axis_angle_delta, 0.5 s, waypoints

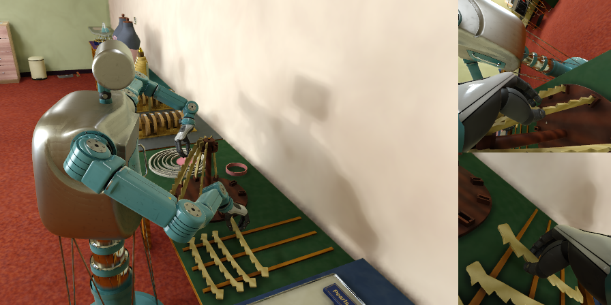R 492 15 88, -4 7 -100, 96 28 -2, 19, tips 15 30 124, 20 64 125, 5 65 125. L 290 424 208, 27 -24 -93, 59 80 -3, 16, tips 15 -31 124, 22 -62 125, 4 -63 125. Base. Camera 341 -1077 950, 9 89 -44, 100 -8 4

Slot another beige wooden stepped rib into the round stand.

right position: 4.3 1.5 10.9; rotation: 0.64 0.42 -0.64 27.5; gripper: 0.4; thumb: 0.1 1.6 -0.5; index: 0.0 -1.1 -0.4; middle: 0.0 -0.6 -0.2
left position: 3.1 -2.0 13.2; rotation: -0.74 -0.58 -0.34 10.4; gripper: 1.7; thumb: 0.0 0.0 0.0; index: -0.1 -0.1 0.0; middle: 0.0 -0.1 0.0
base: 0.0 0.0 0.0
